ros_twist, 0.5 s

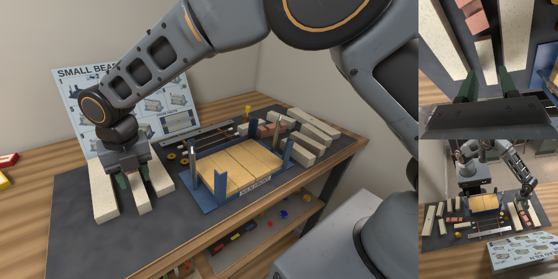R 478 348 84, 0 0 -100, -4 -100 0, 42. Base. Camera 109 361 410, 70 -43 -57, -53 -85 -1

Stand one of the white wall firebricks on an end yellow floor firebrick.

twist: {linear: {x: 0.000, y: -0.002, z: -0.034}, angular: {x: 0.00, y: 0.00, z: 0.00}}
gripper: {position: 0.042}
cmd_vel: {linear: {x: 0.000, y: 0.000}, angular: {z: 0.000}}
